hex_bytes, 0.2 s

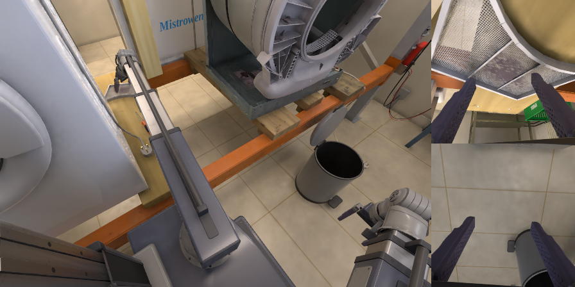R 455 691 161, 0 100 0, -52 0 85, 80. L -489 653 870, -46 84 29, -53 0 -85, 80. Camera 1245, 0 80 60, 100 0 0

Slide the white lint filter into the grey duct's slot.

8008008008008008000007ED7FF80D7457FF6DB000
